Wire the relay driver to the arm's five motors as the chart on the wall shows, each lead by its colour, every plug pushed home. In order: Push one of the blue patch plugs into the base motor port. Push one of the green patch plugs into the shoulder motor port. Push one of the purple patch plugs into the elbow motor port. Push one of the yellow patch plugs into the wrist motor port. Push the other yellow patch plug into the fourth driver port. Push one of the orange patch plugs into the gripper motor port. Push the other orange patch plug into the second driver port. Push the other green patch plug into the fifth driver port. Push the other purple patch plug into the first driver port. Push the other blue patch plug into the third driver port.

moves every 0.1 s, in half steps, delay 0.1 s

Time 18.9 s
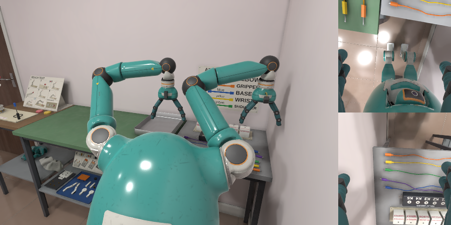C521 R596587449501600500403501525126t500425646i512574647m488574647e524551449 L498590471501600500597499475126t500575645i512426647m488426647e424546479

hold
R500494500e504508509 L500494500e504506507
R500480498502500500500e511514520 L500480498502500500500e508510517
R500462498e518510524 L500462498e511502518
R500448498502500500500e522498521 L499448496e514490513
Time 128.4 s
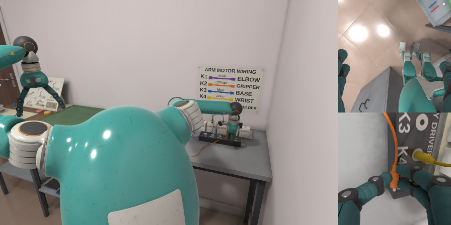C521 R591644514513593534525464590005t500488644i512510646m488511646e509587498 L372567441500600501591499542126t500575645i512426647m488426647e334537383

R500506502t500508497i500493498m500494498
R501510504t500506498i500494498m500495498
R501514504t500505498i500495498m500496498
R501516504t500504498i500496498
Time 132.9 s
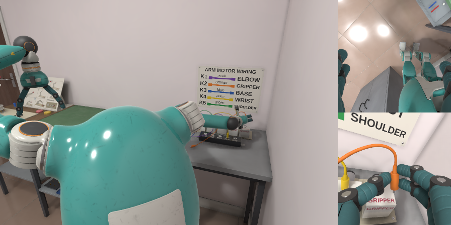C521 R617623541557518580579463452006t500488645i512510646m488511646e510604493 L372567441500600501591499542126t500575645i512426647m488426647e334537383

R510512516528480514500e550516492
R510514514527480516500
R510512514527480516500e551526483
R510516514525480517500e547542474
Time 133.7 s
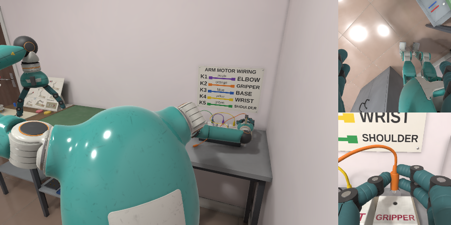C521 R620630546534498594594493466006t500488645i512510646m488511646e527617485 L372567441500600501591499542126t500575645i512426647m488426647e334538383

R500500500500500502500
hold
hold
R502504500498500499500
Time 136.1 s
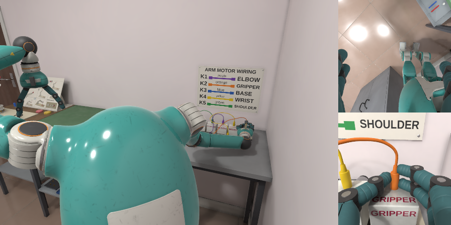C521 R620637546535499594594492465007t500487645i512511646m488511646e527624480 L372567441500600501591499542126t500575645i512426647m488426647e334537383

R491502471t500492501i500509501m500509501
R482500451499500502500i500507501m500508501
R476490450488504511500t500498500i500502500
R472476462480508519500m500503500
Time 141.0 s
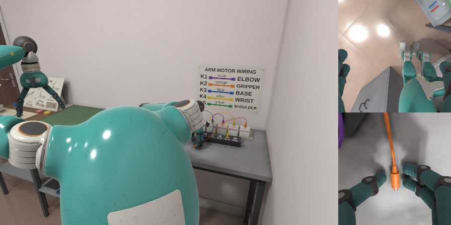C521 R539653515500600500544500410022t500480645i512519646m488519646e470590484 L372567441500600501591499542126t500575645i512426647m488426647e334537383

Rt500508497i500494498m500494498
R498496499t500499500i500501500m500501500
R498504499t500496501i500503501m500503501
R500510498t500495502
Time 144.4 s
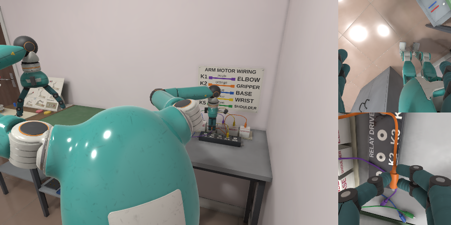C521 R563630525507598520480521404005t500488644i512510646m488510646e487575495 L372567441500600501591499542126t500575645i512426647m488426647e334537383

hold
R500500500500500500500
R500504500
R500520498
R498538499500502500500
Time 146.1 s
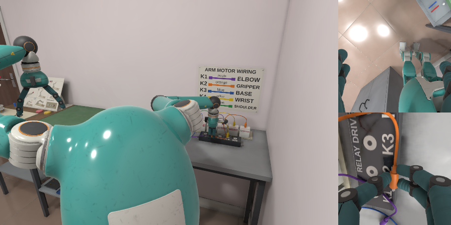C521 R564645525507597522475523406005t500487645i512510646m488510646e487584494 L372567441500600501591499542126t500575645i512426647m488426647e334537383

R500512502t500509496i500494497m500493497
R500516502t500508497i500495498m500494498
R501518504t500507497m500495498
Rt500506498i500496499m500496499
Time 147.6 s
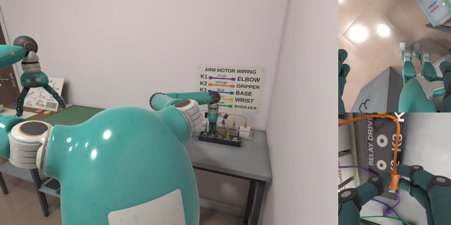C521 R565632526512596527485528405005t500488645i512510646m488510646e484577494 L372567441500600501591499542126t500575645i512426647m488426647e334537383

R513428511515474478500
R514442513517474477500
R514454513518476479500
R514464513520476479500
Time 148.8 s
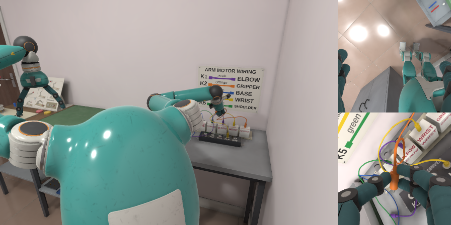C521 R572607534525564573552554434005t500488645i512510646m488510646e483583493 L372567441500600501591499542126t500575645i512426647m488426647e334537383

R504496501521480478500
R502498500523480478500
R500500498523480478500
R501502496523482476500
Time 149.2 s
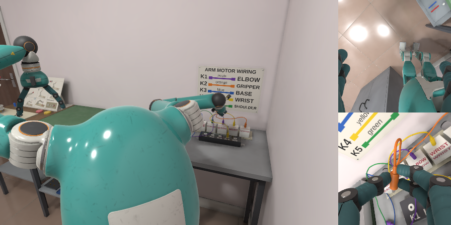C521 R572605534522547586570554453005t500488645i512510646m488510646e486591492 L372567441500600501591499542126t500575645i512426647m488426647e334537383

R499504494523482476500
R494506493522484474500
R494510491522486474500
R491514488522488472500
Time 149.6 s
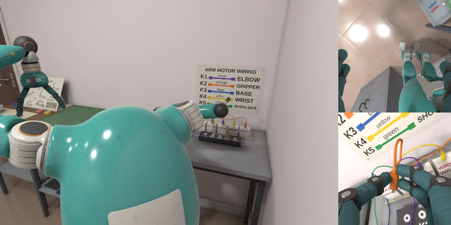C521 R571606533518528594584546471005t500488645i512510646m488510646e488602489 L372567441500600501591499542126t500575645i512426647m488426647e334537383

R488518486521492470500
R484526485519496467500e475546465
R482534484516500465500e468542461
R481544482512506466500
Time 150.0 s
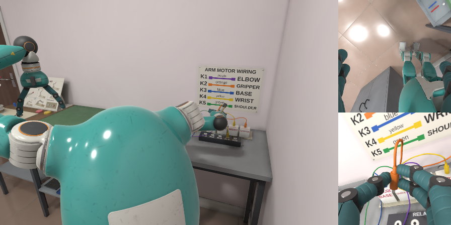C521 R568610530517510598594529481005t500488645i512510646m488510646e483611482 L372567441500600501591499542126t500575645i512426647m488426647e334537383

R481554482508510465500
R482564486502514465500
R485576491498516467500e456526445
R492586500495516470500e468520454
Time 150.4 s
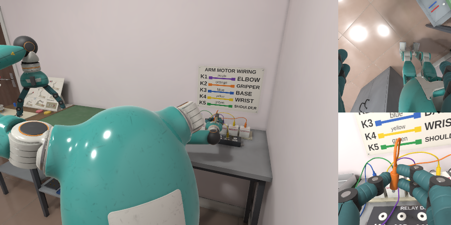C521 R565622527526500597596505474005t500488645i512510646m488510646e474619469 L372567441500600501591499542126t500575645i512426647m488426647e334537383

R498586509494514475500e483520465
R507558527496510484500e502510491
R514528542
R512506532
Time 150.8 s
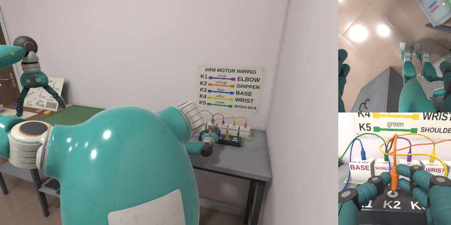C521 R565637530534498594593490466005t500488645i512510646m488510646e473622467 L372567441500600501591499542126t500575645i512426647m488426647e334537383

R505502511498500500500
R500498502
hold
hold
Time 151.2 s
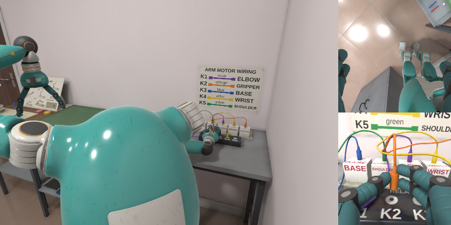C521 R567637533535498594593490465005t500488645i512510646m488510646e474622467 L372567441500600501591499542126t500575645i512426647m488426647e334537383

R498504500496498499500
R496510501492498500500
R496514501
R498516500
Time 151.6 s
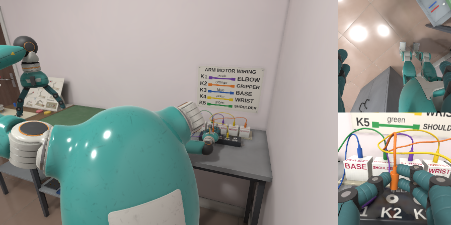C521 R566639533534502594594489467005t500488645i512510646m488510646e474622467 L372567441500600501591499542126t500575645i512426647m488426647e334537383

R500516500
R500514500
R500512500
R500516500e501512487
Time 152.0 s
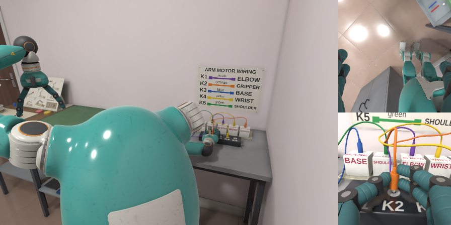C521 R566642533534502594594489467005t500488645i512510646m488510646e474623466 L372567441500600501591499542126t500575645i512426647m488426647e334537383

R500520500e502518481
R500524500e503520481
R500526500
R500526500
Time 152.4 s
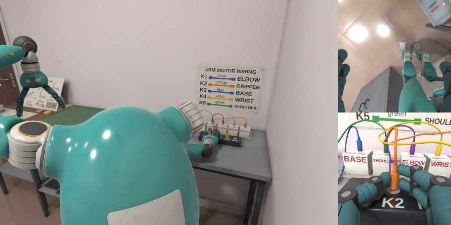C521 R566643533534500594594489466005t500488645i512510646m488510646e475626463 L372567441500600501591499542126t500575645i512426647m488426647e334537383

R500520500
hold
hold
R500508498t500522489i500483492m500482492
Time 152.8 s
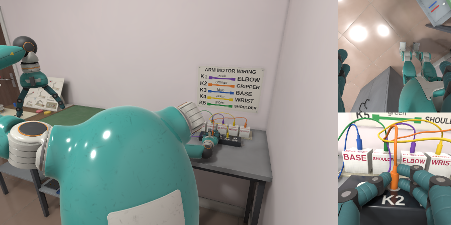C521 R566644534534500594594489466005t500488645i512510646m488510646e475626463 L372567441501600501591499542126t500575645i512426647m488426647e334537383

R500500498t500512494i500491496m500491496
R500500500t500499499i500503499m500502499
R499500494t500492501i500508500m500508500
R491500471t500492501i500509500m500509500
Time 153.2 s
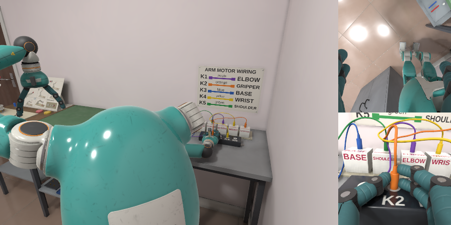C521 R566644533534502594594489467011t500485645i512513646m488513646e475626463 L372567441500600501591499542126t500575645i512426647m488426647e334537383

R482496451498500500500t500493501i500508501
R479490456490496509500t500497500i500503500m500503500
R483482473481492517500i500501500e488482509
R486482487475490523500t500501500i500499500
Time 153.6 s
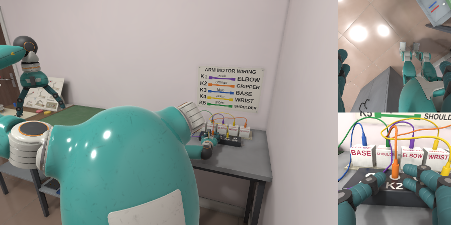C521 R562642525531511595595492470023t500479645i512519646m488519646e470625460 L372567441500600501591499542126t500575645i512426647m488426647e334537383

R486486495473492523500
R484490502470492522500
R481490507470492522500
R480492511470494522500
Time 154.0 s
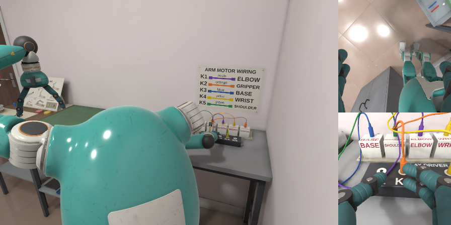C521 R558640525521535591597502477022t500480645i512519646m488519646e471619467 L372567441500600501591499542126t500575645i512426647m488426647e334537383

R479494513470496520500
R477496516469496518500
R475496516467498516500
R471496517465502517500e489444531
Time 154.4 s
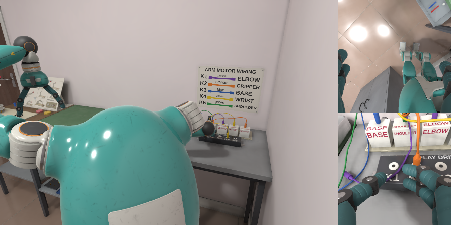C521 R553639528513557581597510477022t500480645i512519646m488519646e471611474 L372567441500600501591499542126t500575645i512426647m488426647e334537383

R469496518466504514500e486440528
R467496516466504514500e484444520
R465494515466506512500
R462492513466510512500
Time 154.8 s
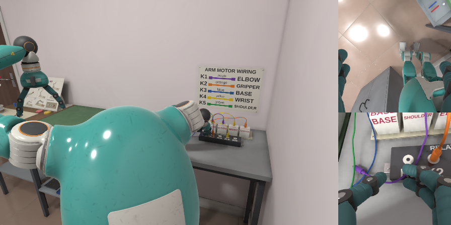C521 R547639530509574567595514472022t500480645i512519646m488519646e469602478 L372567441500600501591499542126t500575645i512426647m488426647e334537383

R457496510466510511500
R454494507466512511500
R451492504467512510500
R446492499467514508500
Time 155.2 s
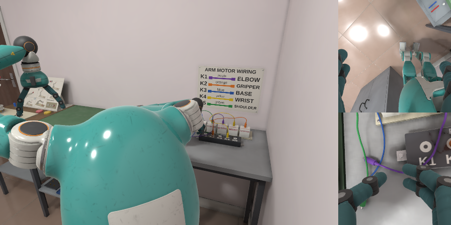C521 R536637532507590543590512459022t500480645i512519646m488519646e463589479 L372567441500600501591499542126t500575645i512426647m488426647e334537383

R443492495467514508500
R436490493467514508500
R433494488467514510500
R430502484467514510500
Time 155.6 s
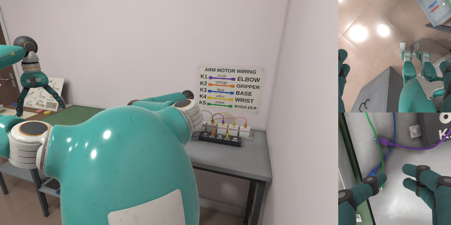C521 R523636530505598519585506447022t500480645i512519646m488519646e458583476 L372567441500600501591499542126t500575645i512426647m488426647e334537383

R432512484469512508500
R452528489475510506500
R478538493483506506500
R493530498491502504500
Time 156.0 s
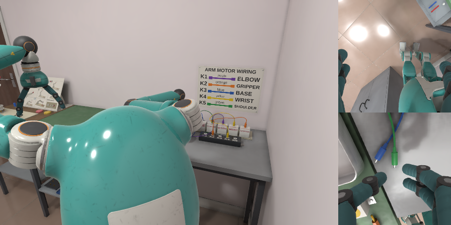C521 R513640527501600502581500441022t500480645i512519646m488519646e457582475 L372567441500600501591499542126t500575645i512426647m488426647e334537383

hold
hold
hold
R507516504500502500500
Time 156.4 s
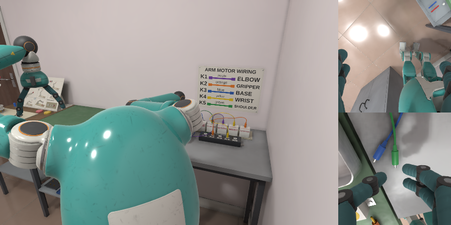C521 R512643526500600500581500441022t500480645i512519646m488519646e458583475 L372567441500600501591499542126t500575645i512426647m488426647e334537383

R513530509502504500500
R513538509
R506538507500502500500e510512506
R506530509
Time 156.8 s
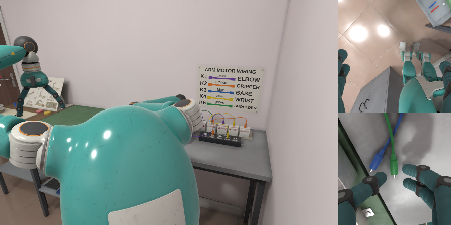C521 R515650528500600500579500439022t500480645i512519646m488519646e460587477 L372567441500600501591499542126t500575645i512426647m488426647e334537383

R507522513
R506518509
R503516505
hold
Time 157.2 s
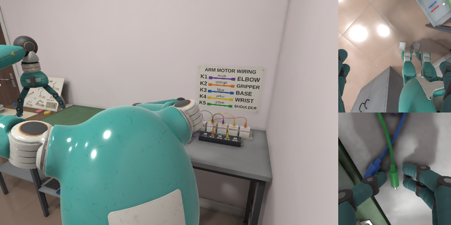C521 R516653530500600500579500439021t500481645i512519646m488519646e462588478 L372567441500600502591499542126t500575645i512426647m488426647e334537383

hold
Rt500499501i500501501
Rt500498501m500500501
R502510501500500500500t500503501i500497501m500497501
Rt500504500i500496500m500496500
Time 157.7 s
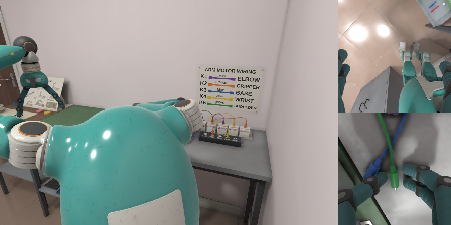C521 R516653530500600500579500439021t500481645i512518646m488519646e462588478 L372567441500600501591499542126t500575645i512426647m488426647e334537383

Rt500505500i500496500m500495500
R500510500t500505500i500495500m500495500
Rt500505500m500495500
Rt500505500i500496500m500495500
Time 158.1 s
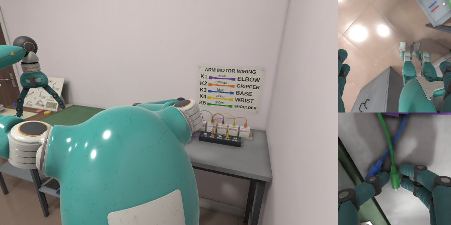C521 R516653531500600501579501439012t500485645i512514646m488514646e462588478 L372567441500600501591499542126t500575645i512426647m488426647e334537383

Rt500503500i500495500m500495500
Rt500499500i500495500m500501500
Rt500502500i500499500m500499500
Rt500511495i500494497m500493497
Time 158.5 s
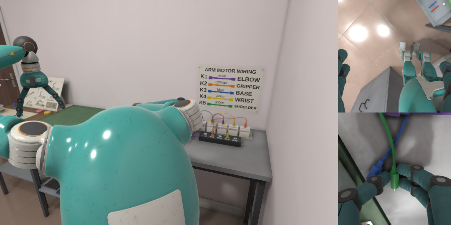C521 R516653531500600501579501439009t500485646i512510647m488513647e462588478 L372567441500600501591499542126t500575645i512426647m488426647e334537383

Rt500521490i500488494m500485494
Rt500526486i500482491m500480491
hold
hold
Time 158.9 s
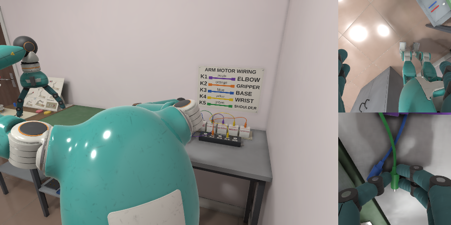C521 R516653531500600501579500439005t500488644i512510646m488511646e462588478 L372567441500600501591499542126t500575645i512426647m488426647e334537383

hold
hold
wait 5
R500484498500504500500
R503460497500508502500
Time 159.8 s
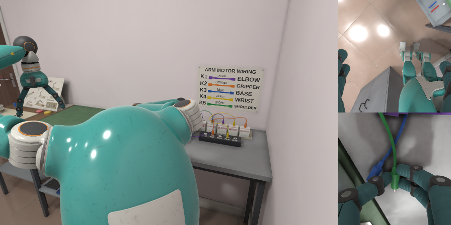C521 R516652530500600500578500438005t500489644i512510646m488511646e462588478 L372567441500600501591499542126t500575645i512426647m488426647e334537383

R512444499504518501500
R524446496504530501500
R538454495504534501500
R548462492505536503500
